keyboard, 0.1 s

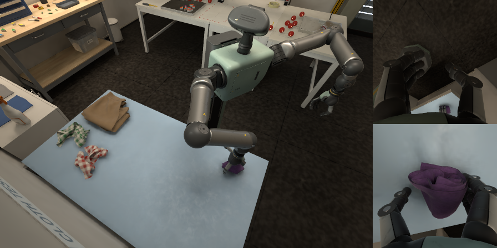R 275 995 435, -2 100 -1, 77 2 64, 101, tips 0 -60 145, 23 59 147, 0 58 147, -23 58 147. L 830 830 731, 0 100 0, 27 0 -96, 43, tips 0 31 145, 23 -30 146, 0 -30 147, -23 -30 147. Base. Camera 1824, 0 80 60, 100 0 0

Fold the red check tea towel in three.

-
